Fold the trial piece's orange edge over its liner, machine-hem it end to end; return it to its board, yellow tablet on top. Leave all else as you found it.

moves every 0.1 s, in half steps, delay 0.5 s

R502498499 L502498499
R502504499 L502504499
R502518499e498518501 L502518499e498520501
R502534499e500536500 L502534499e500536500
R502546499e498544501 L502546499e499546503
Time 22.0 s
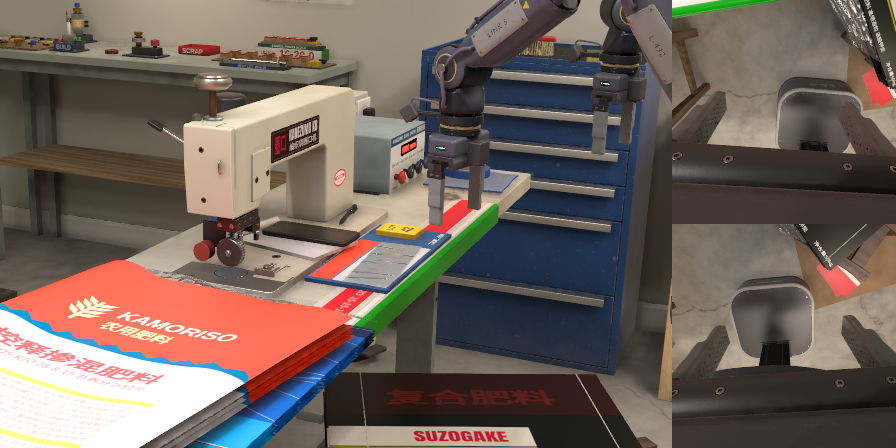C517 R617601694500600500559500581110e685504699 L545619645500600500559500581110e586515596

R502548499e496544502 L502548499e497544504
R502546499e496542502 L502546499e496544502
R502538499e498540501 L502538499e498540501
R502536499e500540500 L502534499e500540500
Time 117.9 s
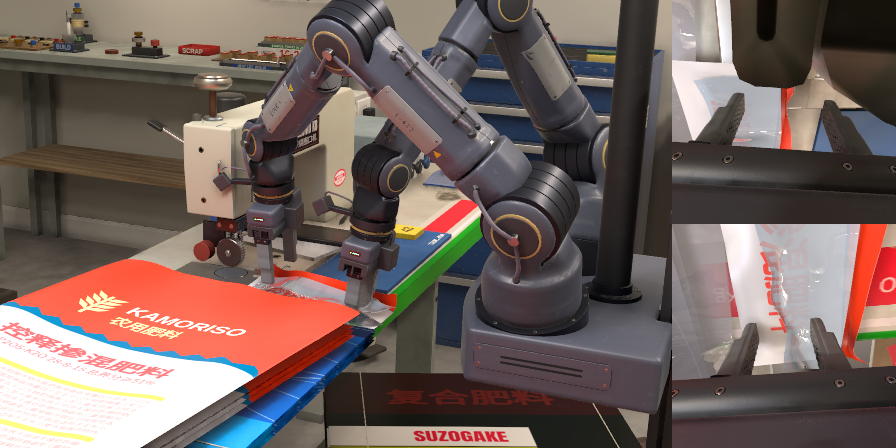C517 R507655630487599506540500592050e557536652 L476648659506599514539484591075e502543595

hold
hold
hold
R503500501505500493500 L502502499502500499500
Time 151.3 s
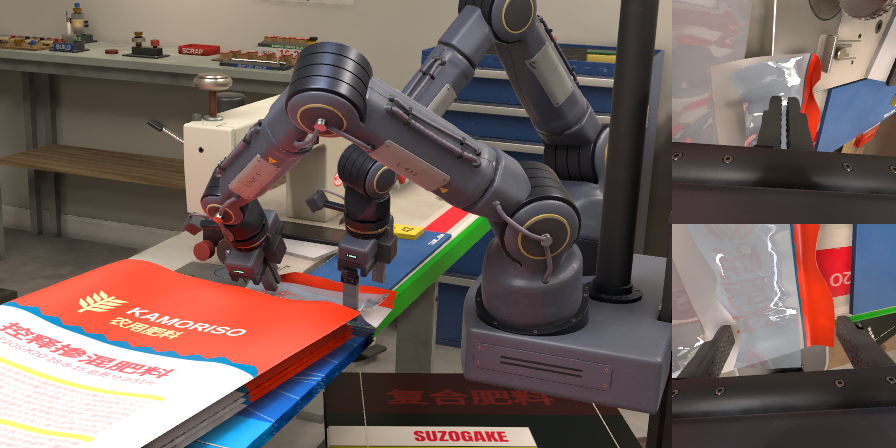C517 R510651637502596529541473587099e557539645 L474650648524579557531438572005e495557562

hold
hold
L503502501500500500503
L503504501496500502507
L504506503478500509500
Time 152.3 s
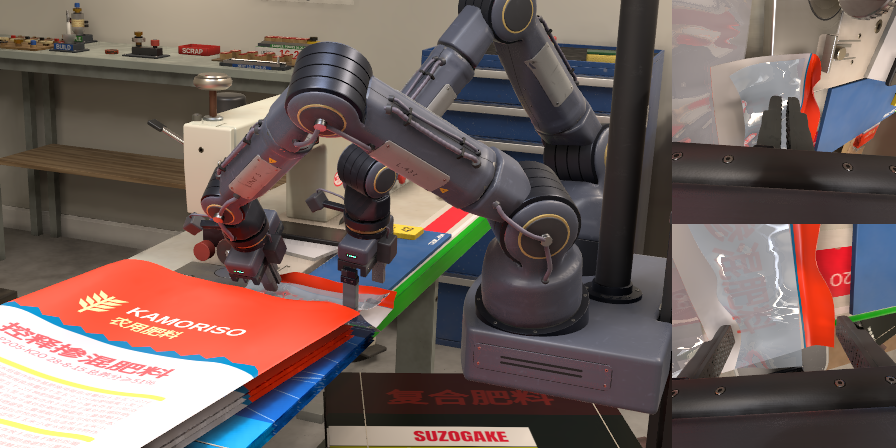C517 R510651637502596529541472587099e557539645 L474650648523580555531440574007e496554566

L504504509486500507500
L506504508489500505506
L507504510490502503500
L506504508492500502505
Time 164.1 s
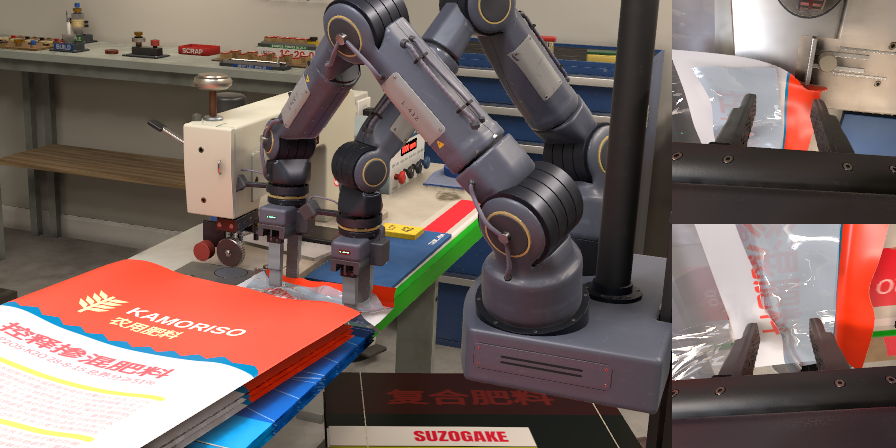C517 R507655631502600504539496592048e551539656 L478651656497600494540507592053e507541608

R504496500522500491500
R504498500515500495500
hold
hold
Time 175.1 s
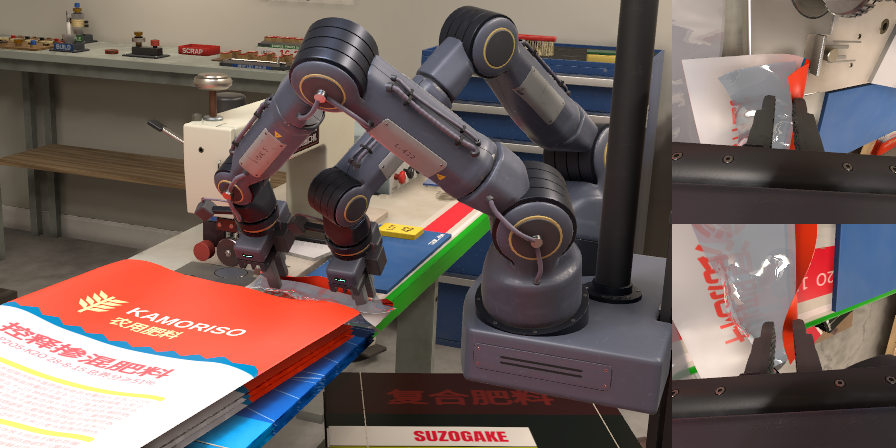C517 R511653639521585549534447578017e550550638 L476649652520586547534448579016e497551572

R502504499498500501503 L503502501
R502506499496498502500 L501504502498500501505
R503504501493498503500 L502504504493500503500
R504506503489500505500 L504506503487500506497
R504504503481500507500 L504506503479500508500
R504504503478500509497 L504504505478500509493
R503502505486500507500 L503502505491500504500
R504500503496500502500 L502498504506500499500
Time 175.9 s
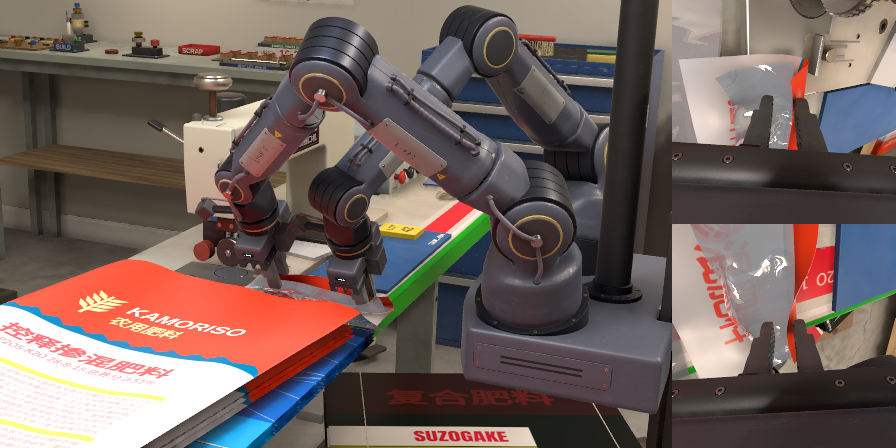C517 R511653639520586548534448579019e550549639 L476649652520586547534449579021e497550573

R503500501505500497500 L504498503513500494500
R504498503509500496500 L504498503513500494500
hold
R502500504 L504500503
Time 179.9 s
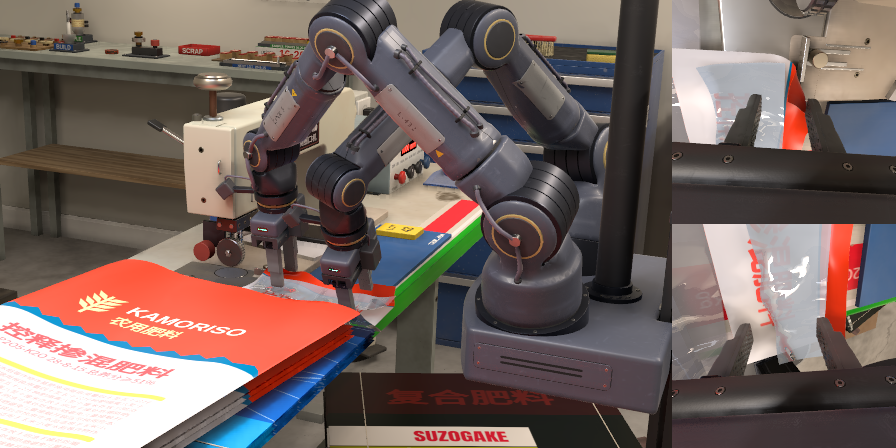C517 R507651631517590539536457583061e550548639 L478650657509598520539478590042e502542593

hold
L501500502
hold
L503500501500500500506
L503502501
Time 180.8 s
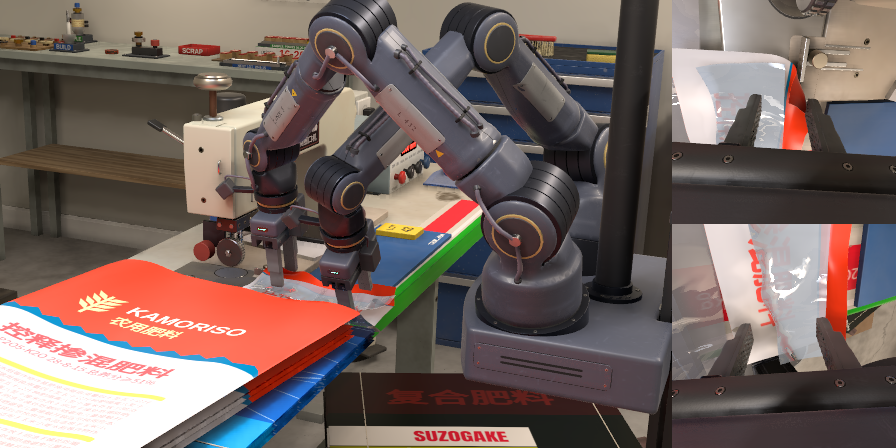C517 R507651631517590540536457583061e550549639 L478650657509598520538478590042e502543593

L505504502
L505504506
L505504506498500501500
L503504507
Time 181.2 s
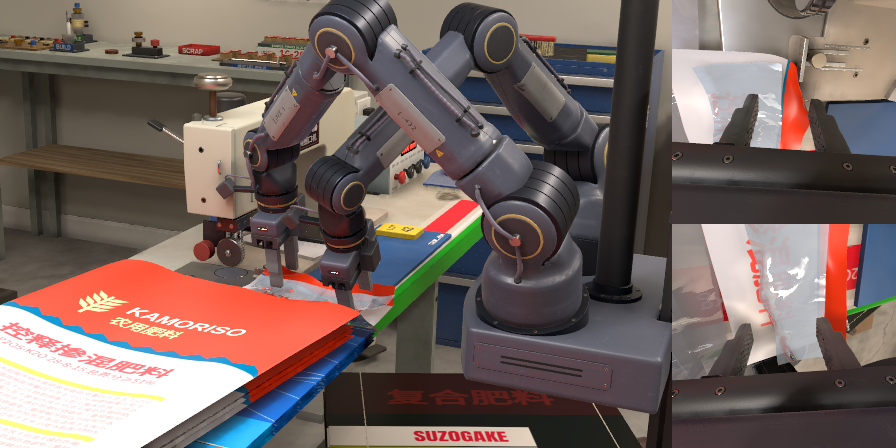C517 R507651631517590540536457583061e550549639 L478650658508598520539478590053e502542593

L501504506
L498502505
L497502508
L497502508
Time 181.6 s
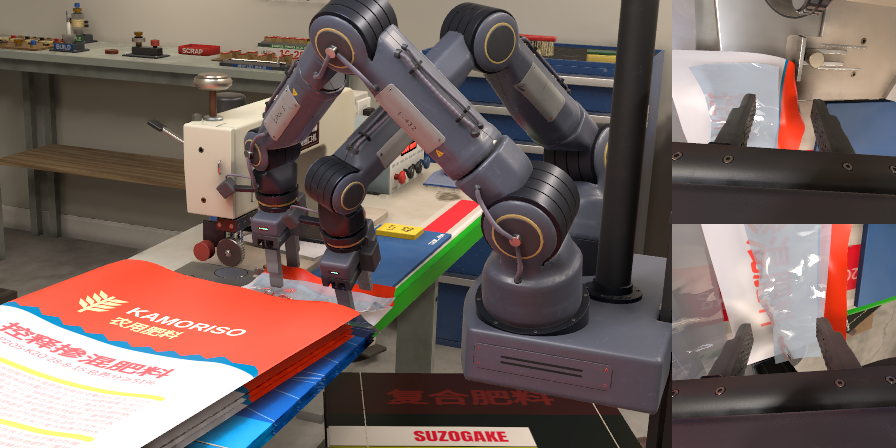C517 R507651631517590540536457583061e550549639 L478650658508598520539479590053e503542594

L499502507
L499502507
L499502507
hold
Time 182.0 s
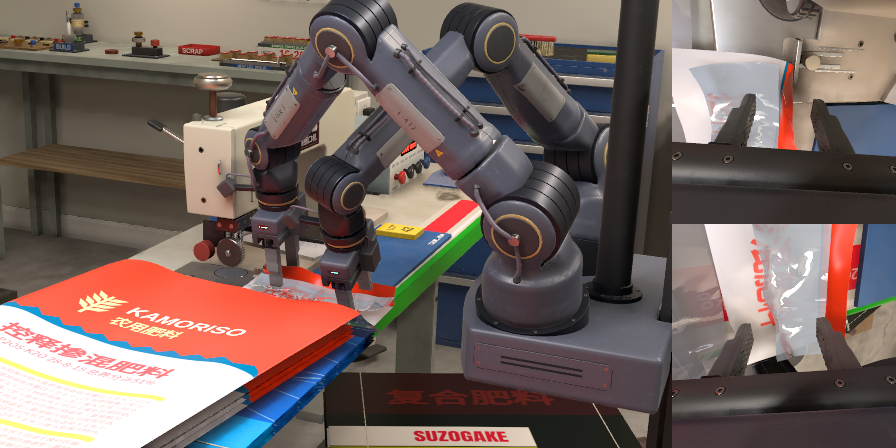C517 R507651631517590540536457583061e550549639 L478650659508598519538479590053e502543595

hold
hold
hold
L501502502502500499493
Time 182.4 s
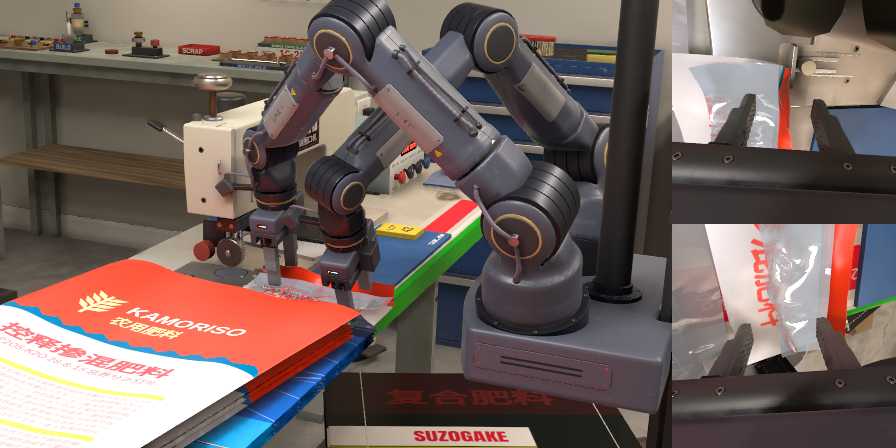C517 R507651631517590540536457583061e550549639 L477650660508598519538479590053e502543596

hold
hold
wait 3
L503502501500500500494
L501502497504500498500
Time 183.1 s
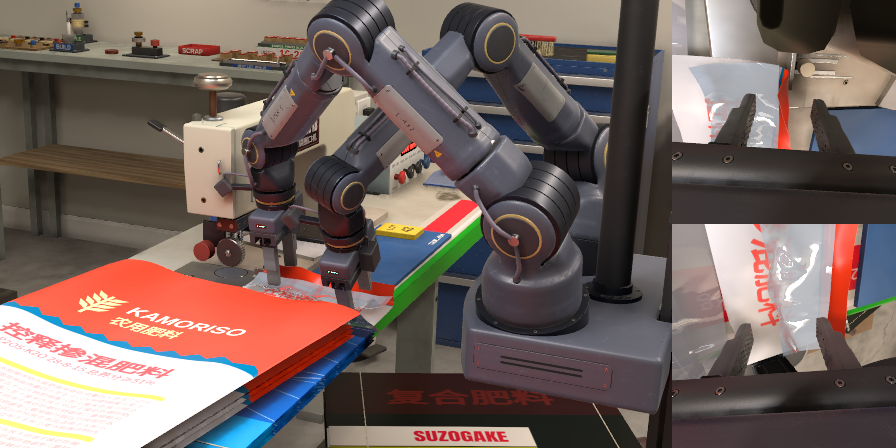C517 R507651631517590540536457583061e550549639 L477650660508598519538479590051e502544596

L500500496507500497494
L498500492509500496500
L499500494510500497496
L499500494510500497500
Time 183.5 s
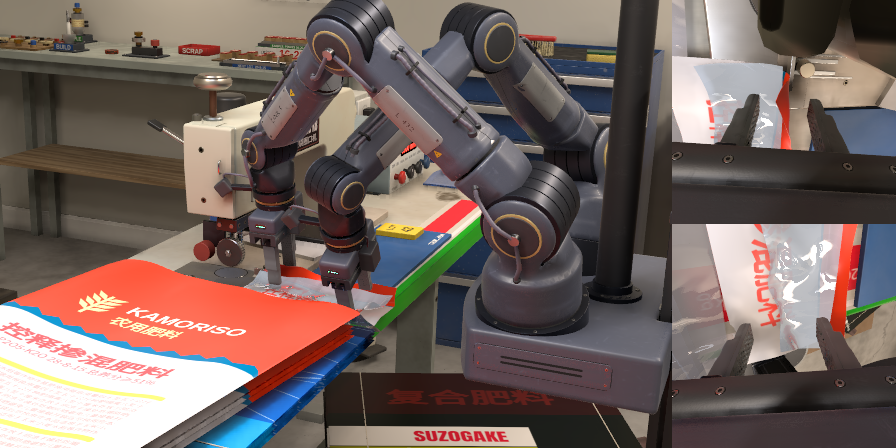C517 R507651631517590540536457583061e550549639 L477650661509598520538479590041e502544596

L499500494509500496496
L499500494511500495500
L500500496513500494497
L500500496513500494500
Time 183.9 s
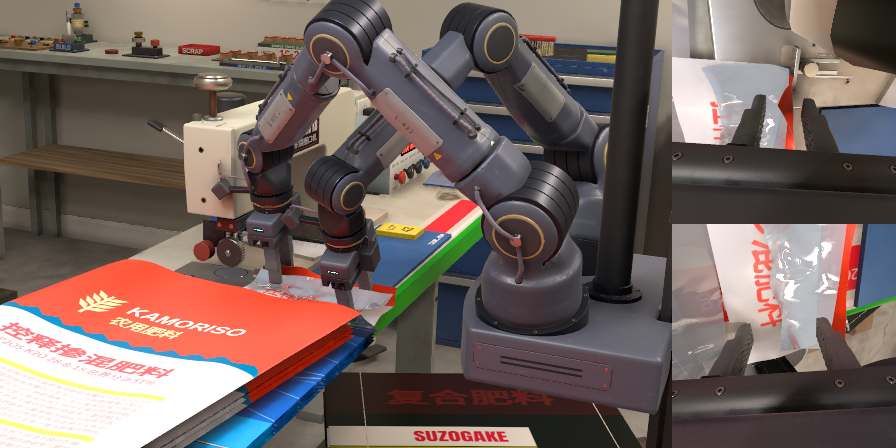C517 R507651631517590540536457583061e550549639 L476650659511596524538473589030e500544591

L500500496513500494496
L500500496511500495500
L501500497507500497500
L501502497502500499500
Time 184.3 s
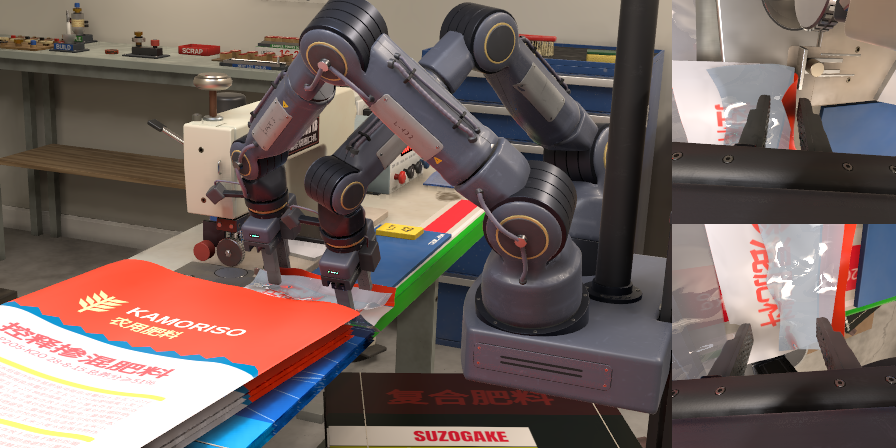C517 R507651631517590540536457583061e550549639 L476650658514594532537465586023e499546586

L501504497498500501500
hold
hold
hold
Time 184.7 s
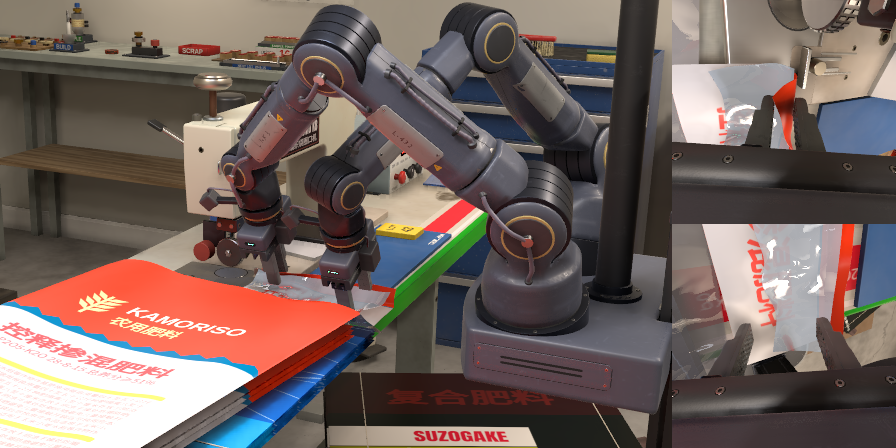C517 R507651631517590540536457583061e550549639 L475650657517590540535457583018e497549580

hold
hold
L502504499498500501497
hold
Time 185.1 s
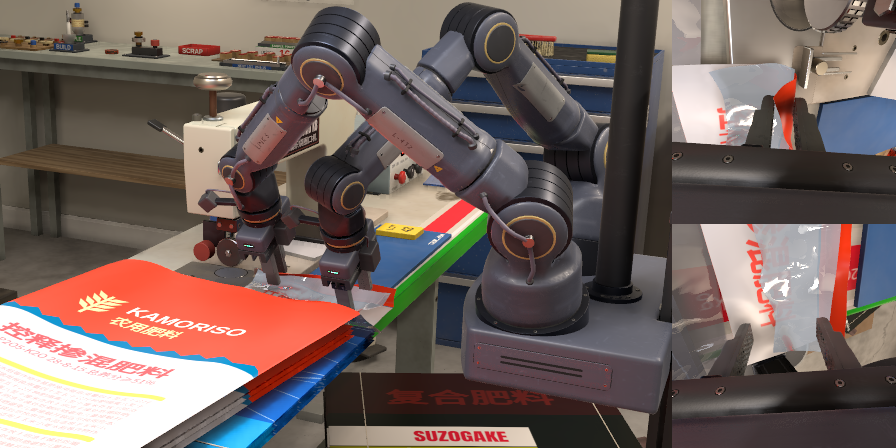C517 R507651631517590540536457583061e550549639 L475650657517590540535456583018e497549580

hold
L504504500500502500496
L504504500500502500508
L503502501
L503502501496500502500
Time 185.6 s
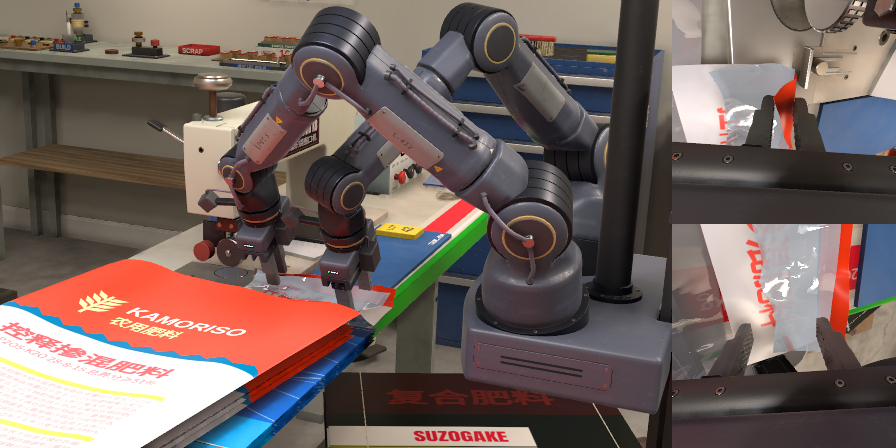C517 R507651631517590540536457583061e550549639 L475650657517590540535457583018e497548581

L502504499487500506497
L502506499478500509500
L503508501472500511500
L503510501470500512500
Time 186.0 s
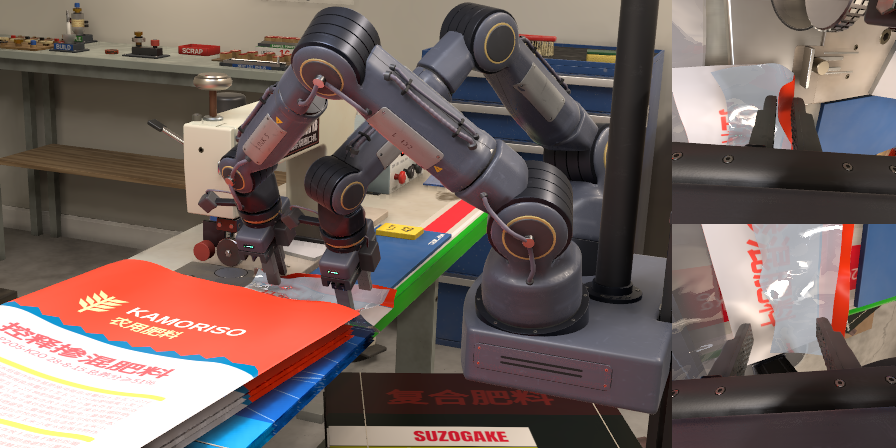C517 R507651631517590540536457583061e550549639 L475650657517590540536457583015e497549580

L503508501469500513500
L502508499469500513500
L504508498469500515500
L502506499473500513500
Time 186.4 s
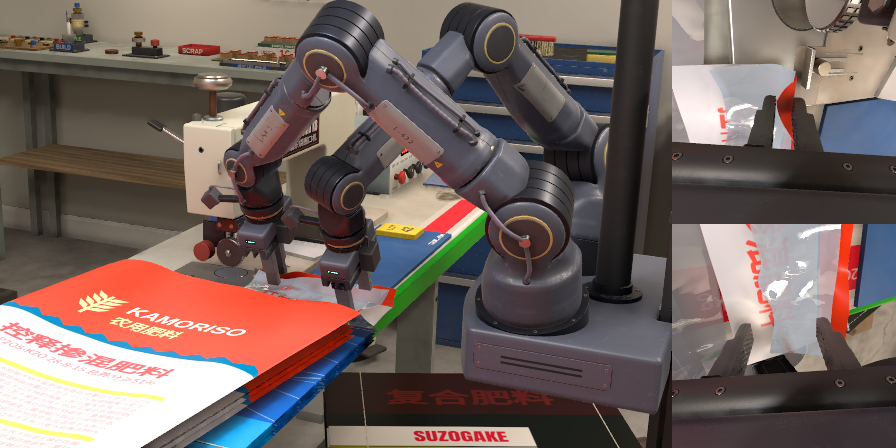C517 R507651631517590540536457583061e550549639 L475650656513595530537467587015e500545589

L502506499484500508500
L502506499
hold
hold
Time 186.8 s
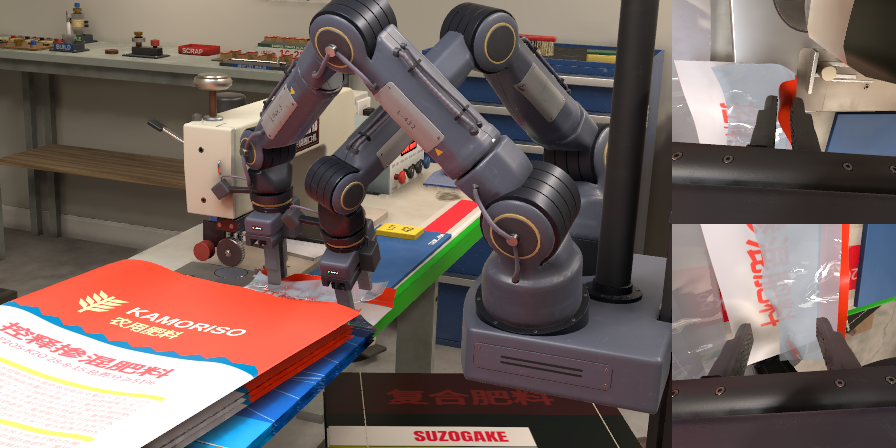C517 R507651631517590540536457583061e550549639 L475651656504600508540491591012e504542602

L503498501500500500500
hold
hold
L500500500
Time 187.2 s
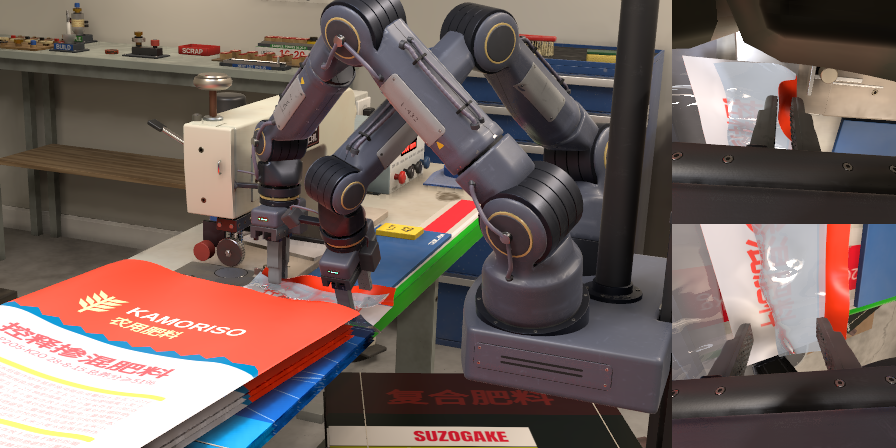C517 R507651631517590540536457583061e550549639 L475651656499600498540502592012e506542606

hold
L503498501
hold
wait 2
L502500499500500500505
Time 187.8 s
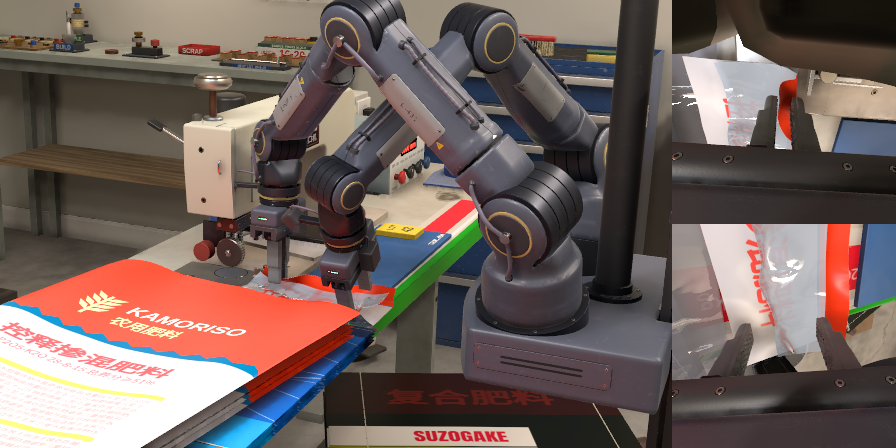C517 R507651631517590540536457583061e550549639 L475651657499600498540502592012e506542606

L502504499
L502506499
L502506499
hold
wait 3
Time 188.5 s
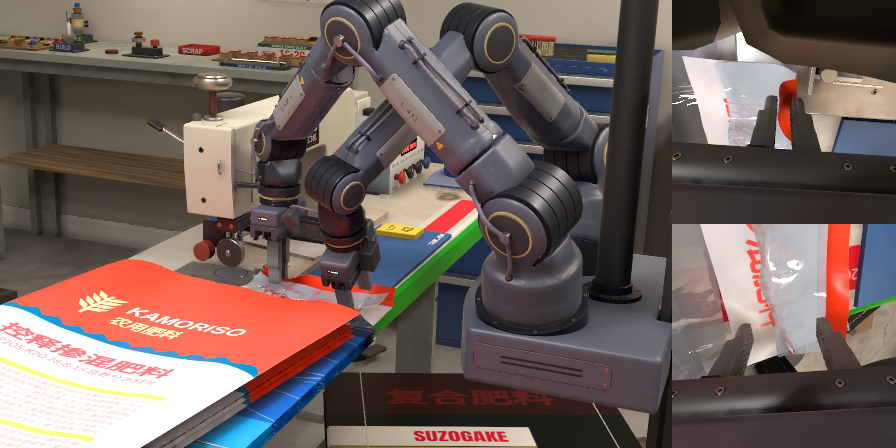C517 R507651631517590540536457583061e550549639 L475651656499600499540502592017e506542606

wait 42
L502506499498498501503
hold
L501506497500500500507
L500506496
L500506496500500500510
L500506496
L500506496
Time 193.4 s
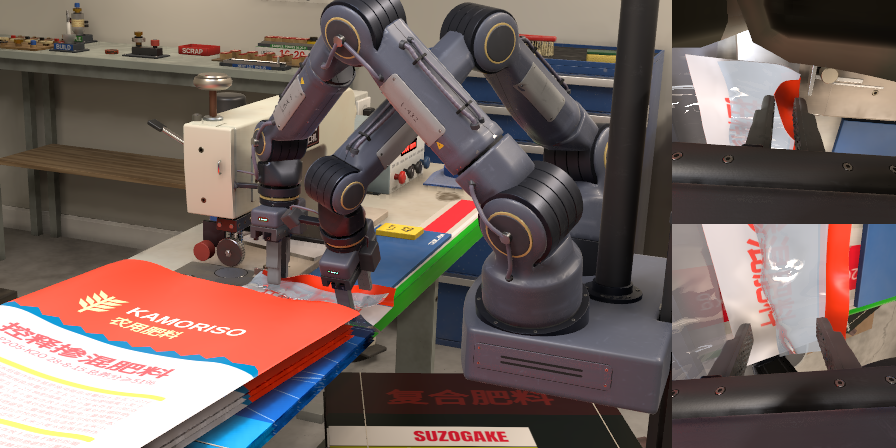C517 R507651631517590540536457583061e550549639 L475651656499600498539502592017e506542606

L500506496
L500506496499500498500
L500506496501500497500
L501506497505500497500
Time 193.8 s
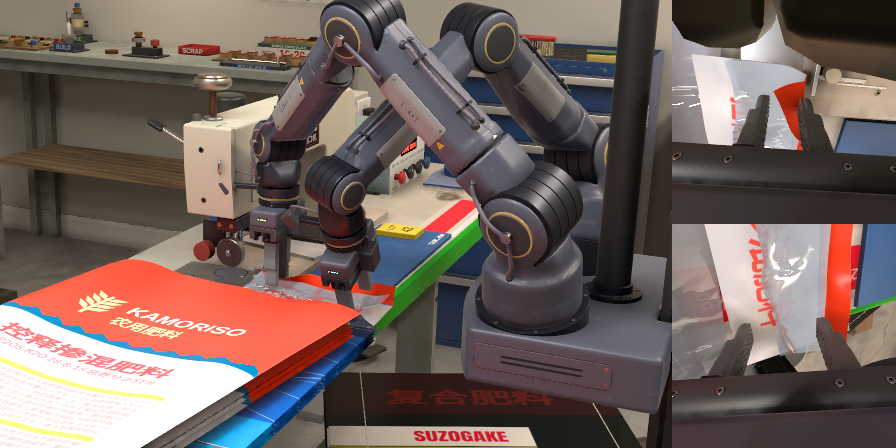C517 R507651631517590540536457583061e550549639 L475651656499600499539501592028e506542605

L501504497512500497500
L501500497519500493500
L504498498523500489500
L504498498525500488496
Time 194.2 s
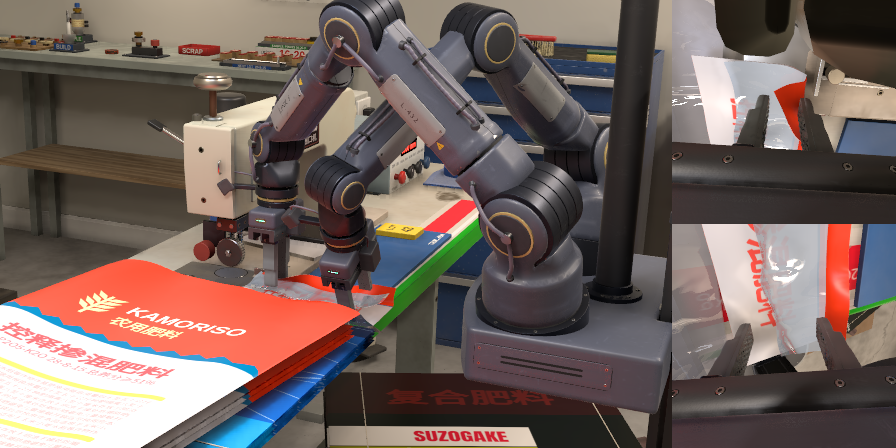C517 R507651631517590540536457583061e550549639 L474651655500600500539500592028e505542604

L502498499525500488500
L501498497523500489493
L501500497521500492500
L501500497515500495497
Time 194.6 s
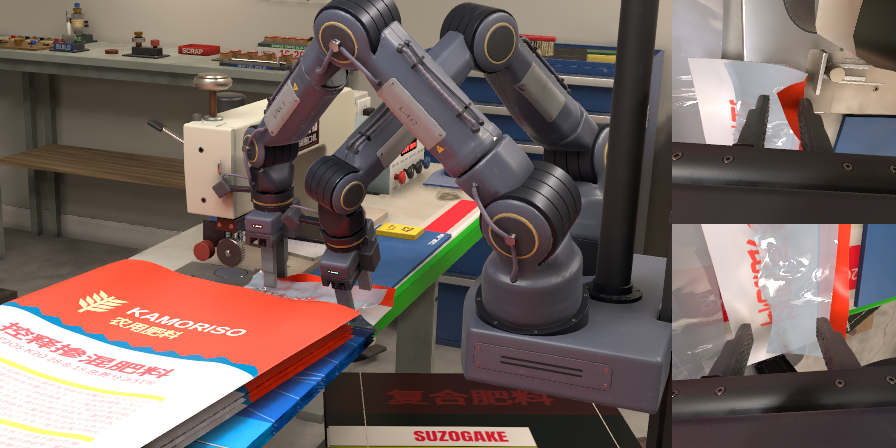C517 R507651631517590540536457583061e550549639 L474651655506599513539486591027e503542596

L499502498504500498500
L499504498495500503500
L502506499486500507500
L502508499478500509500
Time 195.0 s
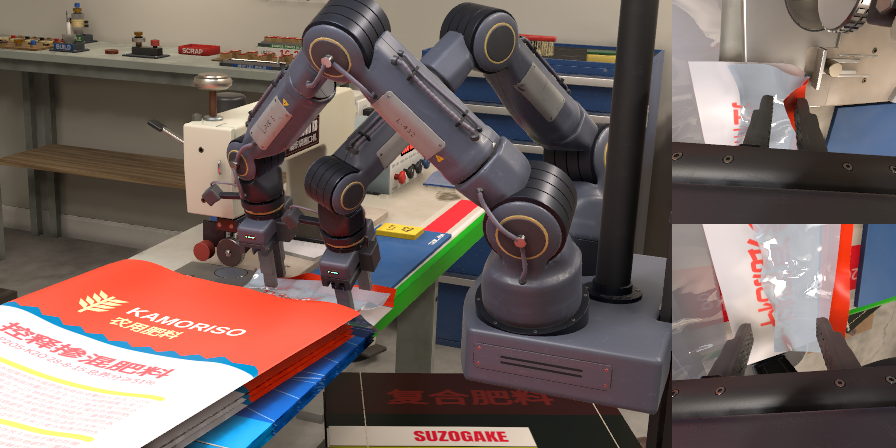C517 R507651631517590540536457583061e550549639 L474650654513595530537468587020e500545586

L502508499474500510500
L502508499474500510500
L502508499475500512500
L502508499477500511500
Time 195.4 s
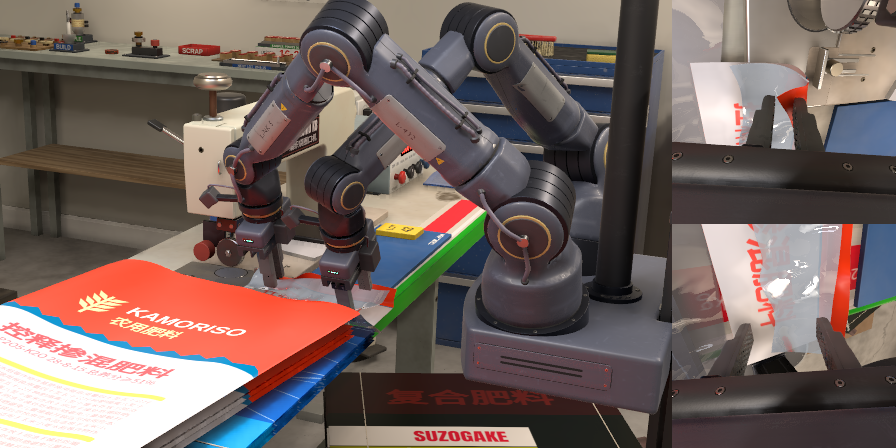C517 R507651631517590540536457583061e550549639 L474650654512595527538470588017e500544587

L502506499486500507500
L502504499495500503497
hold
hold
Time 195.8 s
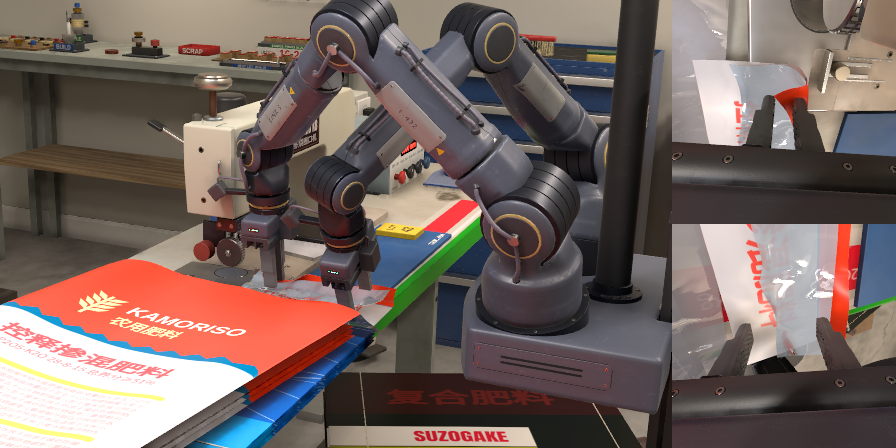C517 R507651631517590540536457583061e550549639 L474651654504600509539490591017e504542598

L502504499498500501509
hold
hold
hold
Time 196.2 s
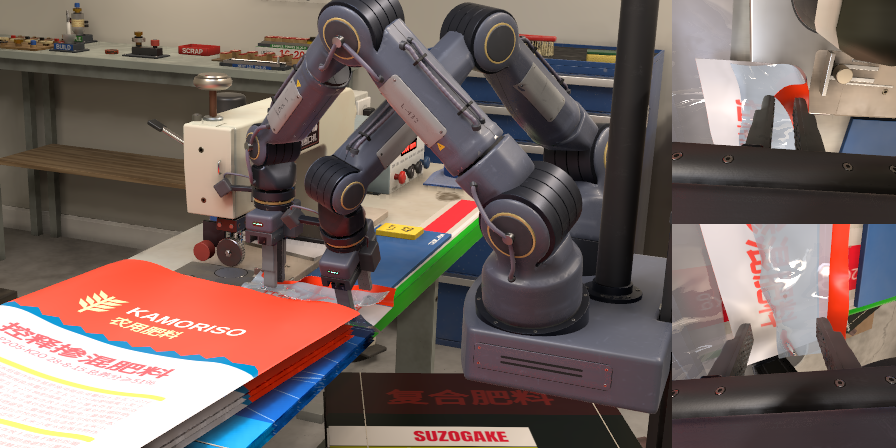C517 R507651631517590540536457583061e550549639 L474651654501600503539496592017e505541602

hold
hold
R504490503499500498491
R504480503498500501500 L503506501
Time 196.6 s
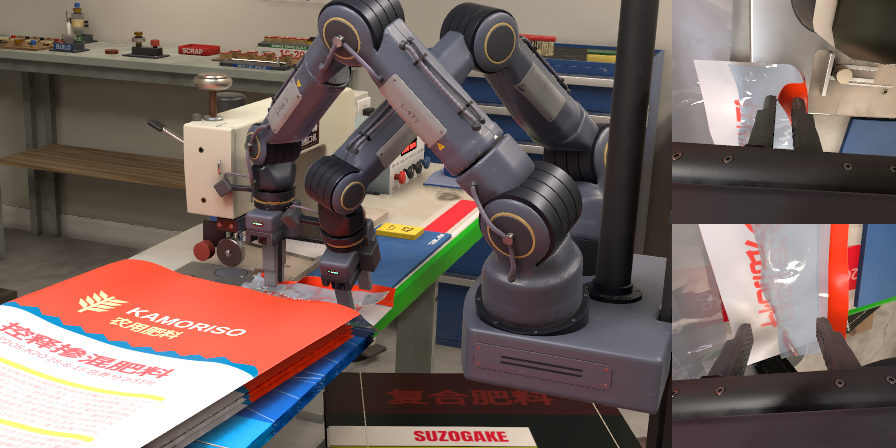C517 R507651631517590540536457583061e550549639 L474651653501600503539497592016e505541602

R501478502495500507500
R501480502489498514500
R498482501484498521500 L494504505501500502500
R498482501484498526500 L485504510505500506500
R493484503493500528500 L481504511507500510500
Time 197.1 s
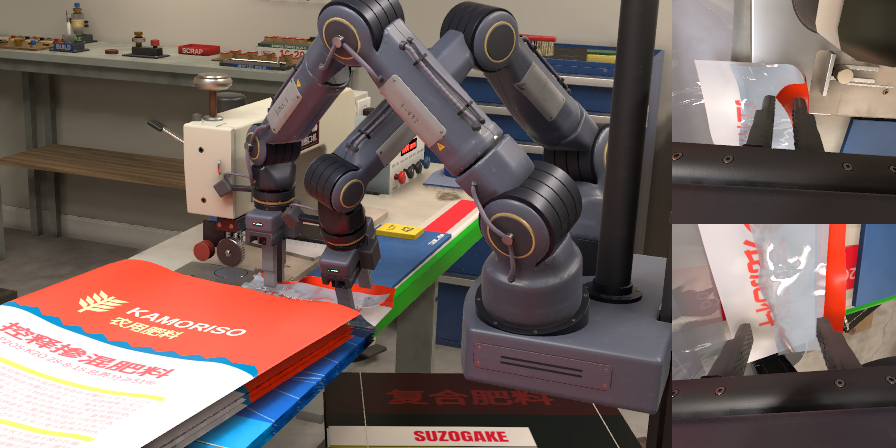C517 R507649632517590539536457583054e550547640 L474651653501600503539497592017e505541602

R489488505504500527500 L483502510508500512500
R489494505509500522500 L481502511509500518500
R494496505508500516500 L479502512509500522500
R497496504 L483502510508500521500
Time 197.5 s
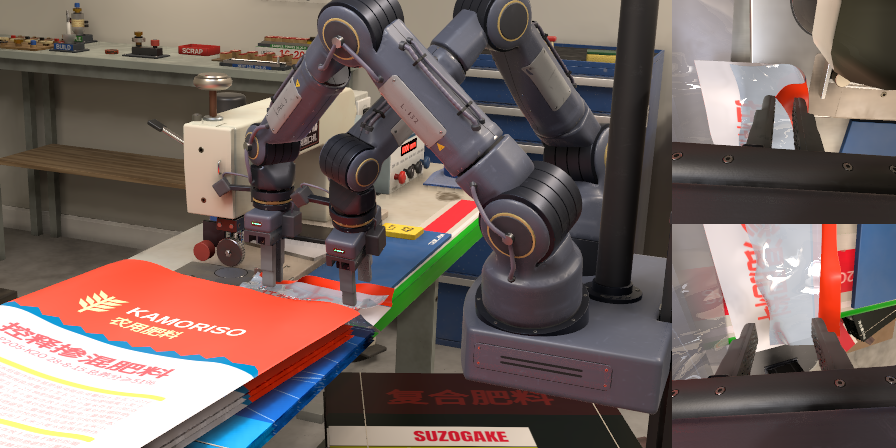C517 R507645632503595530540472587052e557539644 L472651655499600505540496592017e505541602

L488502508505500515500
L494504505504500509500
L498504501502500504500
L500504500
